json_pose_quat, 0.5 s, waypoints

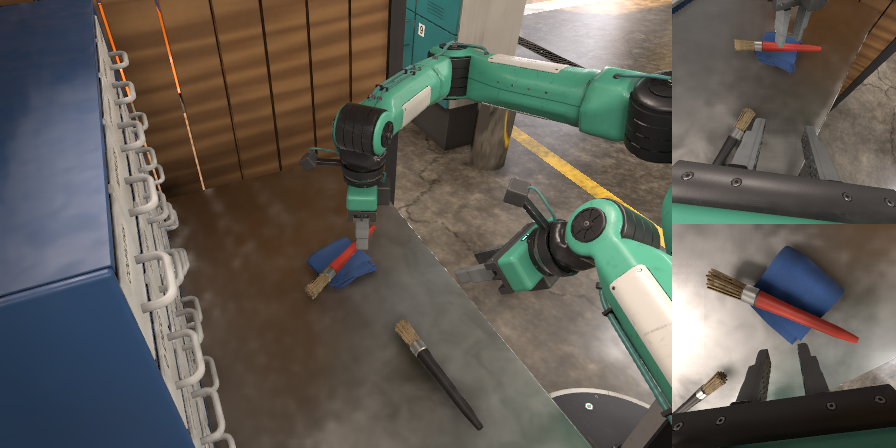R 522 -399 95, 2 5 -100, -45 -89 -5, 30. L 431 -206 160, 28 -65 -71, -92 -39 0, 40. Camera 796 188 673, -27 -71 -65, -92 38 -3
{"right": {"position": [0.522, -0.399, 0.095], "rotation": [0.024, -0.973, 0.230, -0.004], "gripper": 0.030}, "left": {"position": [0.431, -0.206, 0.160], "rotation": [0.212, 0.769, -0.512, 0.320], "gripper": 0.040}}

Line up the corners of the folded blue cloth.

{"right": {"position": [0.519, -0.401, 0.107], "rotation": [0.023, -0.976, 0.218, -0.008], "gripper": 0.034}}
